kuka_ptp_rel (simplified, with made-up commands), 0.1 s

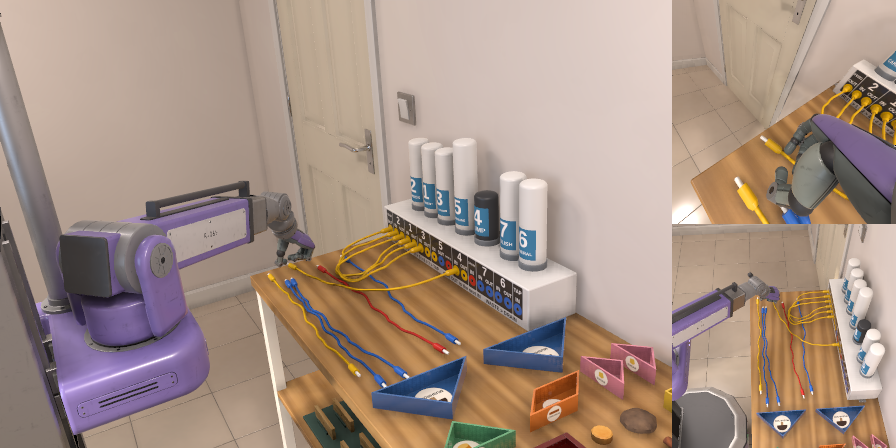R joints -42 77 55 3 -46 25, 488 440 31, -25 19 -95, 92 35 -17, 6, tips 17 30 104, 18 66 105, 7 36 86, -8 32 79, -18 32 70. Torso joints 707. Base. Camera -8 -1036 767, 37 85 -38, 89 -44 -11

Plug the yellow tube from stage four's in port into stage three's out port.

PTP_REL {A1 -1.07, A2 -0.90, A3 2.3, A4 -4.94, A5 2.55, A6 6.21}
GRIP(6.3)
